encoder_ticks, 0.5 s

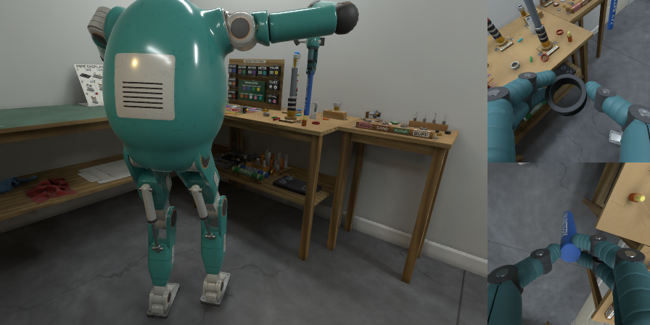R joints 2 98 22 105 101 -102 29, 325 -497 1061, 0 0 -100, 98 -18 0, 12, tips 0 -16 144, 12 11 145, -12 15 146. L joints 67 46 -38 131 -109 62 -83, 379 -51 1107, 27 -80 -54, -96 -20 -19, 35, tips 0 26 145, 12 -22 145, -12 -31 147. Torso joints 481. Base. Camera -1003 -394 1074, 94 12 -32, 14 -99 3
2066,3159,2295,3241,3200,883,2375,12,0,-16,144,12,11,145,-12,15,146,2808,2576,1620,3536,808,2754,1100,35,0,26,145,12,-22,145,-12,-31,147,481,0,0,2048

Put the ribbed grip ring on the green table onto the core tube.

2067,3160,2294,3239,3201,883,2374,0,0,16,126,12,-11,134,-12,-15,130,2808,2576,1620,3535,809,2754,1099,20,0,20,144,12,-22,145,-12,-22,145,481,114,-60,2040
